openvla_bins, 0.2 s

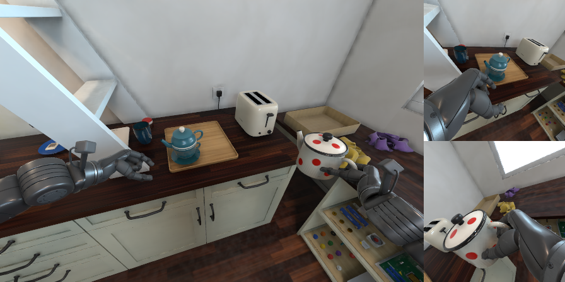R 403 82 520, -29 -17 94, 94 -25 25, 21, tips 16 2 126, 21 42 62, 6 33 89, -11 65 121, -34 78 112. L -194 90 494, 73 43 54, 20 61 -77, 25, tips 16 -19 124, 15 -75 125, 7 -43 74, -10 -41 66, -21 -39 60. Base. Head 0 38. Camera 561, 0 -79 -62

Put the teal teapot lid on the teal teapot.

128 128 128 128 128 128 15 128 128 128 128 128 128 128 128 128 128 128 128 128 128 128 128 128 128 128 128 128 69 128 128 128 128 128 128 128 128 128 128 128 128 128 128 128 123 155 130 128 128
